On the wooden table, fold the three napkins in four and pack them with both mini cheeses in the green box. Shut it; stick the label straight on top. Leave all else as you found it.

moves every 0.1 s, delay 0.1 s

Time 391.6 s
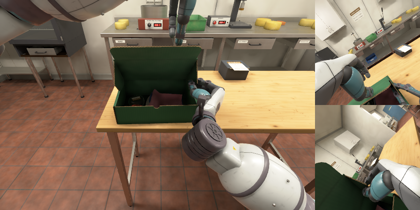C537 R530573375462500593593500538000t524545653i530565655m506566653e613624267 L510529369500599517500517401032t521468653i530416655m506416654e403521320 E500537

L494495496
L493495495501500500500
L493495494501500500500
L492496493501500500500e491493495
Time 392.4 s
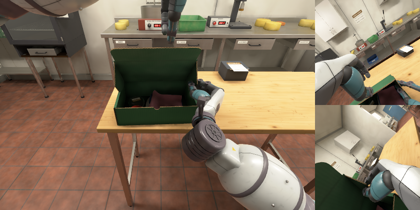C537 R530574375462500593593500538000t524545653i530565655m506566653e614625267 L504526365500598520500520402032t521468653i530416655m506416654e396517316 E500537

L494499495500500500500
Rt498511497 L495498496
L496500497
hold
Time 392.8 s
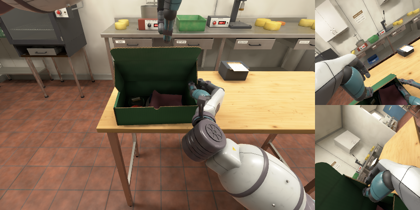C537 R530573375462500593593500538000t524545653i530565655m506566653e613624267 L501525363500598521500521402032t521468653i530416655m506416654e393515314 E500537

hold
hold
L498502500
L495505499
L491508498
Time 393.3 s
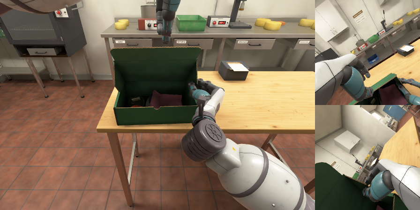C537 R530573375462500593593500538000t524545653i530565655m506566653e613624267 L500526363500598521500521402032t521468653i530416655m506416654e391516314 E500537

L490510497
L490511496
L492511495
Rt497511496 L494511494
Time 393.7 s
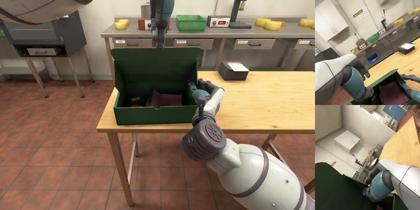C537 R530573375462500593593500538000t524545653i530565655m506566653e613624267 L497530361500598521500521402032t521468653i530416655m506416654e388518313 E500537

L496511493
L499511492
L500510492
L500507493
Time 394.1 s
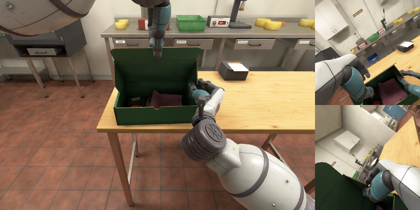C537 R530573375462500593593500538000t523545653i530565655m506566653e613624267 L495535357500598521500521402032t521468653i530416655m506416654e385522312 E500537

L500505494
hold
hold
Li499501499
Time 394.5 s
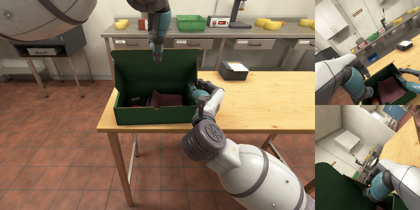C537 R530573375462500593593500538001t522544653i530565655m506566653e613625267 L495537356500598521500521402032t521468653i529415654m506415655e385522312 E500537

Li499502499
Rt498508498i499495498
Rt499503499i500498499m500499500
Rt500499500i500501500m500501500
Li500502500m499501500
Ri500501500m500501500
Rt500499500i500501500m500502500
Rt500497500i500503500m500504500
Rt500493500i500509500m500509501 Li501502500
Rt500490500i500515500m500511501 Lm501500500
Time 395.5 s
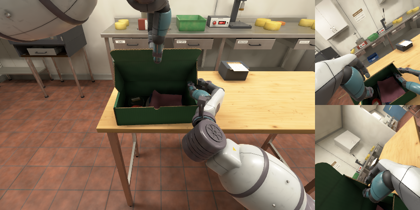C537 R530573375462500593593500538005t522542653i530567655m506568653e614624267 L495537356500598521500521402032t521468653i529416654m505416655e385522312 E500537

Rt499489500i500515500m500513501
Rt499489500i500513500m500512500 Li500501500
Rt499489500i500511500m500511500
Rt500493500i500507500
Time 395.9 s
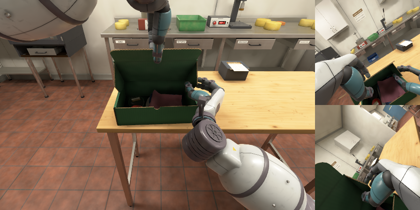C537 R530573375462500593593500538033t522530653i530584655m506583654e614624267 L495537356500598521500521402032t521468653i530416655m506416655e385522312 E500537

Rt500497500m500504500
Rt500501500
hold
hold
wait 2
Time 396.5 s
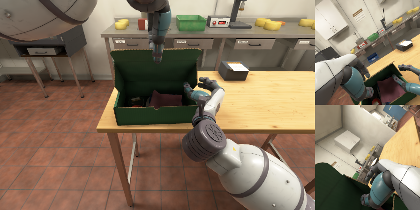C537 R530573375462500593593500538045t521525653i530591655m506590654e614624267 L495537356500598521500521402032t521468653i530416654m506416655e385522312 E500537

Li499501499
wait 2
R500500499
R500500495
R501500490499499500500
R501500486499498500500 Li501500500
R501499483499497500500
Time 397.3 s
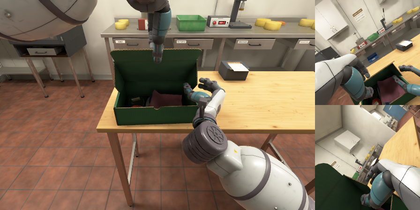C537 R530574372461501592592500539045t521525653i530591655m506590654e615625265 L495537356500598521500521402032t521468653i529416654m506416655e385522312 E500537

R501499481499497500500e512497491 Li501500501
R501500481498497500500e513495491 Le499497499
R501500484498496500500e514494490
R504499487497494500500e518491489
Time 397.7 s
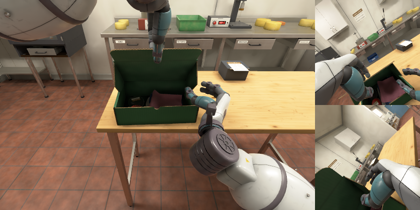C537 R531573364457503590590501543045t521525653i530591655m506590654e620623260 L495537356500598521500521402032t521468653i530416655m506416655e385521311 E500537

R513499491496492501500e530483483
R524498495495490501500e538478473
R531496497495489501500e542474465 Li499501499
R532495498495489500500e541471463
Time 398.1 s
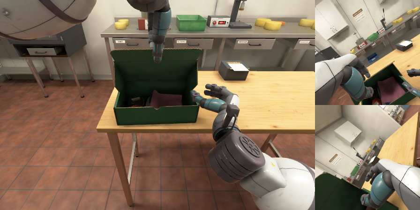C537 R536573361448507585585505552045t521525653i530591655m506590654e630617254 L495536356500598521500521402032t521468653i530416655m506416655e385521311 E500537

R527492500496489496500e534471470
R520491503498490492500
R516491506499492490500
R514489508499492490500
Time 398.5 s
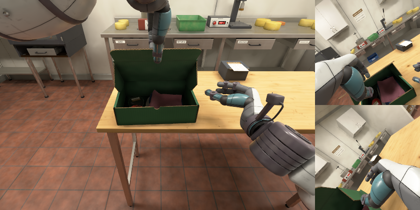C537 R546570361436515575576504565045t521525653i530591655m506590654e646605242 L495536356500598521500521402032t521468653i529416654m506416655e385522312 E500537

R513487509499491490500
R513486510499491490500
R511487511499492490500
R509487512499492490500
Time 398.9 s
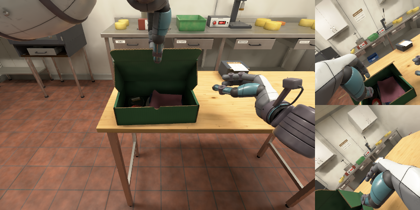C537 R552565365429527565566493575045t521525653i530591655m506590654e657584239 L495536356500598521500521402032t521468653i529416654m506416655e385522312 E500537

R507487512500491490500
R506487512500491490500 Li501501501
R504489511499492490500 L500501498
R502490511499492490500 L500503496
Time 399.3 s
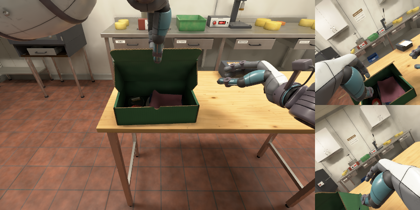C537 R554560369426538556554484583045t521525653i530591655m506590654e660572241 L495536356500598521500521402032t521468653i530416655m506416655e385522311 E500537

R500491511499491490500 L500505495
R500492511499492490500 L500506493
R499492510500492490500 L500508492i500501499
R499492510500492490500 L500509491
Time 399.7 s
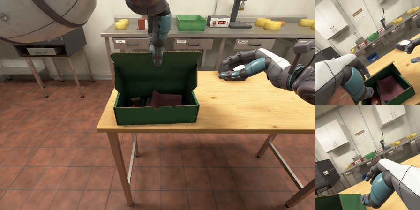C537 R555558373426548547543479588045t521525653i530591655m506590654e661568244 L495538354500598521500521402032t521468653i530416655m506416655e384522311 E500537

R498492511499492490500 L500510490i499501499
R497492511499492490500 L500510490e497502499
R496493511500491490500 L500510491e497498498
R496493510500492490500 L500510491e497494497
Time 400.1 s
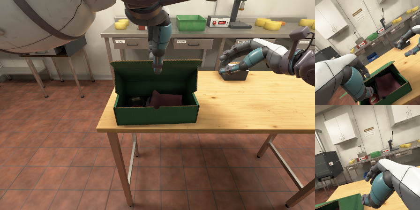C537 R554555377429560538528475593045t521525653i530591655m506590654e659564251 L495542350500598521500521402032t521468653i530416654m506415655e384524311 E500537

R496494509500493491500 L500511491e495492496
R495496508499494492500 L500511491e495494497
R495496508500495493500 L500510492e496497498
R495497507500495494500 L500512492m499501499
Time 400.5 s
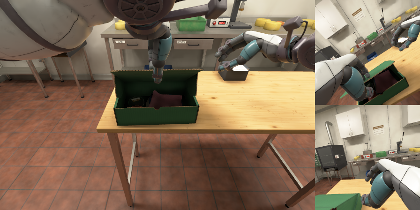C537 R552553381435570529513473595045t521525653i530591655m506590654e656563260 L496547346500598521500521402032t521468653i529416654m506415655e382521310 E500537

R495497506500496495500 L500510494
R496498505500497496500 L500509495i501500500
R496499504500497497500 L500507496m500502500
R497498503500498498500 L500505497
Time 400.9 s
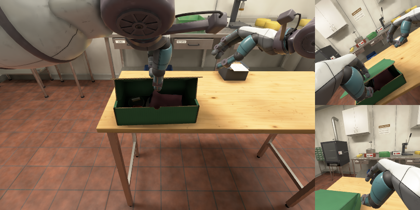C537 R550552383438574525506472596045t521525653i530591655m506590654e654562264 L496551343500598521500521402032t521468653i530416654m505415654e382523310 E500537

R499499502500499499500 L500502498
hold
R500500499 Li499500500m501502500
hold
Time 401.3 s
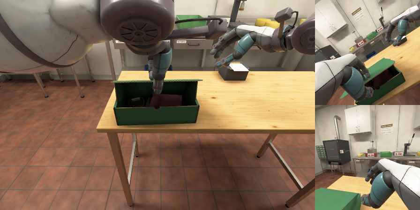C537 R550552384439575524503472596045t521525653i530591655m506590654e653562266 L496552342500598521500521402032t521468653i530416654m505415655e382523310 E500537

hold
Lm500502499
R500500501500499499500t500503500i500496500m500497500 Lt500504500i500496500m500498499
R499500503500498499500t500505500i500494500m500496500 L500500500t500507500i500493500m500494499
R499500505500497498500m500496500 L500499501501500500500t500510500i500490500m500488500
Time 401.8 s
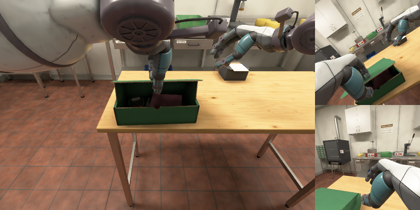C537 R550552384439576524502472596044t521525653i530590655m506590654e653562266 L496552342500598521500521402033t521469653i529415654m506416654e382523310 E500537

R498500506501496498500t500504500i500494500m500496500e498497505 Lt500511500i500489500m500485500
R497500507501495497500t500504500i500494500m500496500 L499498502501500500500t500511500i500489500m500484500
R497499508502494497500i500494500m500496500 L499497502502500500500t500512500i500489500m500488500
R496499509502492496500t500504500i500494500m500496500 L500497502t500512500i500488500m500491500
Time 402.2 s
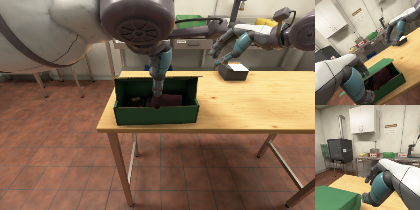C537 R549552386440577521496471596032t521531653i530582655m506584654e652561268 L495552343500598522500522402060t521481653i530402654m506399654e381523310 E500537

R496500510502491496500t500504500i500494500m500496500 L500498502502500500500t500512500i500487500m500492500
R494500511502491495500t500504500i500494500m500496500 L500497503502500500500t500510500i500489500m500492500
R493501513502490495500t500504500i500494499m500496500 L499497502502500500500
R491500513502488494500t500504500i500494499m500496500 L499497502502500500500i500498500
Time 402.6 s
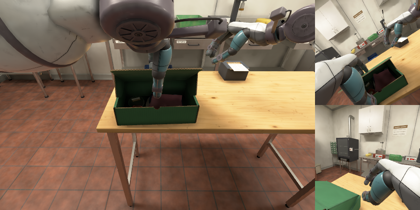C537 R546552391443581515480469593020t522536653i530574655m506579654e646562276 L495550344500597525500525403090t521497653i530385655m506386654e381523310 E500537

R491501514502488493500t500504500i500494500m500496500 L500497503502500500500
R490501514503488493500t500504500m500496500 L500497503502500500500i500501500
R489502513503487494500t500504500i500496500m500496500 L500497502502500500500
R488501512503487494500t499504500i500496500m500495500 L500497502502500500500
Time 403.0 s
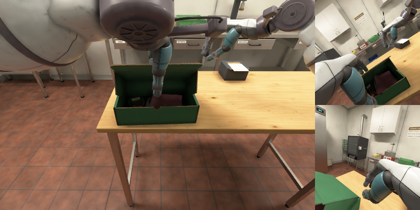C537 R543553396449585509462468587011t522540653i530568655m506575654e641562284 L495549345500596528500528404093t521499653i530385655m506385654e381522310 E500537

R488501512503487493500t499505500m500495500 L500497502502500500500
R487502512502487493500t500505500m500495500 L499497502502500500500
R487502512502487493500t500505500m500495500 L499497502502500500500
R486502511503488493500t500505500m500496500e480490521 L499497502502500499500
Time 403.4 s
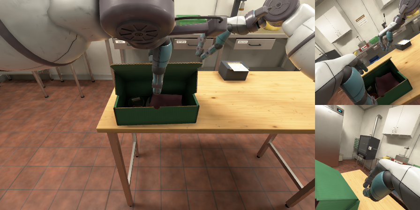C537 R538554401456590502443470576001t521545653i530564655m506569654e631562294 L495547346500595531500531405093t521499653i530385655m506385654e381522309 E500537

R486502510503488493500t500505500m500497500e479491520 L500497502
R485502510503487493500t501507498i499495498m500498499e476492521 L500498502501500500500
R483504510503487494500t502518493i499488495m501494497 L500498502502500500500
R482506510503487493500
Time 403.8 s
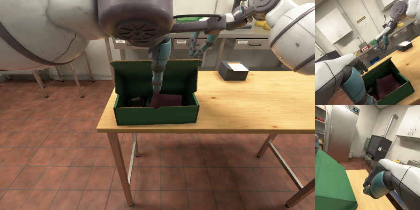C537 R533555405465594499427473563000t521550653i530565655m506565654e622559303 L495546347500595533500533405093t521499653i530385655m506385654e381521309 E500537

R481506510502487493500t502513495i500491496m500497499 L500499501
R480507510502488493500t501504498i500496498m500500501 L500499500
R479509510503488493500t501500500i500499499m500501501
R478510509503487493500
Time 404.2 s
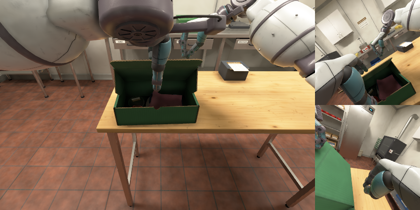C537 R524558410476597496413480544000t521551652i530564654m506562654e606555314 L495546348500594534501534406093t521499653i530385655m506385654e381521309 E500537

R477512508503487493500t500501499m500501500
R477514507503487493500i500498500
R478514505503487493500
R478515504503488493500
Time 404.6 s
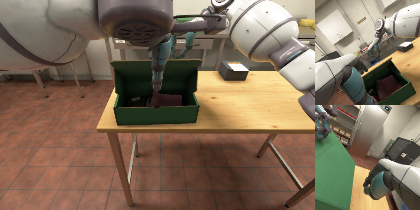C537 R516563413485599496405487527000t521550652i530565655m506563654e596553319 L495546348500594534500534406093t521499653i530385655m506385654e381521309 E500537

R478516503503488493500i500498499e474493510
R478518501502489494500t501502500e477495508
R477522500502492496500
R478526499501494497500
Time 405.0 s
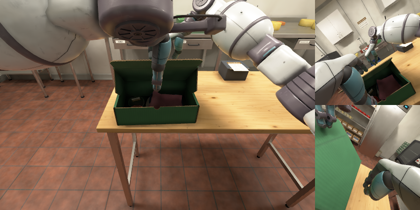C537 R507570414495600498401495509000t521550652i530564655m506563654e585550323 L495545347500594534500534406093t521499653i530385655m506385654e381521309 E500537

R482527499501495497500
R487524499501496498500
R494522499501497498500
R498520499
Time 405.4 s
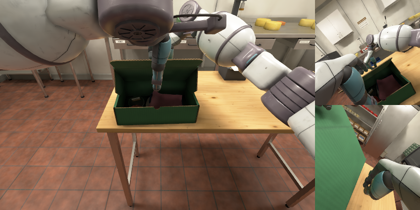C537 R499581414499600499400499501000t521550652i530565655m506563654e579554325 L495545347500594534500534406093t521499653i530385655m506385654e381521309 E500537

R499517499
R500514499
R500511499
R500508499t501503500i499497499e503501499
